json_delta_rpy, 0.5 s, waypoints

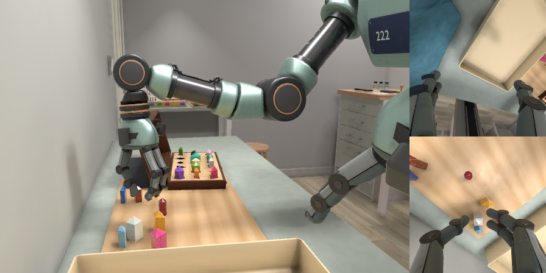R 581 -145 97, -6 9 -99, -76 64 10, 30, tips 0 -24 145, 12 23 146, -12 23 146. L 364 282 189, 0 -26 -97, 50 -84 22, 126, tips 0 75 145, 12 -74 147, -12 -74 147. Base. Camera 566 505 348, -17 -96 -21, -99 17 0

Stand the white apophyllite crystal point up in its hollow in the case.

{"right": {"position": {"x": 19.6, "y": 31.1, "z": -18.0}, "rotation": {"roll": -0.1, "pitch": 3.2, "yaw": -2.5}, "thumb": {"thumb_x": 0.0, "thumb_y": -1.0, "thumb_z": 0.0}, "index": {"index_x": 0.0, "index_y": -0.1, "index_z": -0.1}, "middle": {"middle_x": 0.0, "middle_y": 0.1, "middle_z": -0.1}}, "left": {"position": {"x": -0.2, "y": -1.1, "z": 0.4}, "rotation": {"roll": 0.2, "pitch": 0.3, "yaw": -0.1}}, "base": {"forward": 0.3, "left": -0.8, "turn_left": 0.0}}
